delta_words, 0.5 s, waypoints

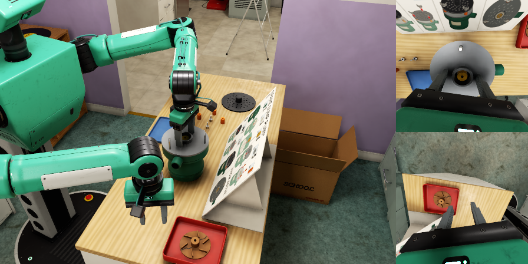R -108 694 517, 1 100 0, -100 1 -7, 42. L -39 714 864, 1 100 0, -47 1 -88, 70. Base. Camera 873, 0 63 78, 100 -1 0

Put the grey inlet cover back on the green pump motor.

R away 1 tipaway 0 L up 20 ccw 1 open 1 B500500500
